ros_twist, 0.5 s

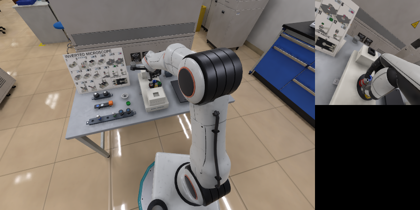R 680 268 832, 0 -1 -100, 100 8 0, 13, tips 18 42 177, 25 89 178, 10 64 99, -14 59 89, -31 58 80. Base. Camera 15 164 1435, 59 5 -80, 9 -100 0

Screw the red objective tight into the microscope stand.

twist: {linear: {x: 0.000, y: 0.000, z: 0.000}, angular: {x: 0.00, y: 0.00, z: 0.00}}
gripper: {position: 0.000}
thumb: {thumb_x: -0.014, thumb_y: 0.026, thumb_z: -0.002}
index: {index_x: 0.012, index_y: -0.025, index_z: -0.002}
middle: {middle_x: 0.000, middle_y: 0.000, middle_z: 0.000}
ring: {ring_x: 0.000, ring_y: 0.000, ring_z: 0.000}
little: {little_x: 0.000, little_y: 0.000, little_z: 0.000}
cmd_vel: {linear: {x: 0.000, y: 0.000}, angular: {z: 0.000}}
